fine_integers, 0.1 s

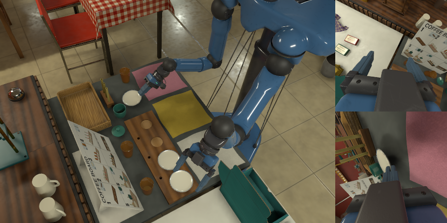R 543 -216 842, 78 1 -63, -63 0 -78, 2. L 660 453 1157, 64 21 -74, 31 -95 0, 94. Base. Camera 949 785 2130, -30 -51 -81, -88 47 3
54339,-21582,84188,-16886,16829,-8031,246,66036,45326,115714,-27990,-4435,-10730,9400,0,0,0

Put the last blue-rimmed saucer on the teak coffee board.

54326,-21380,85253,-16883,16811,-8050,27,66031,45341,115711,-27992,-4435,-10731,9400,-11,-2,4
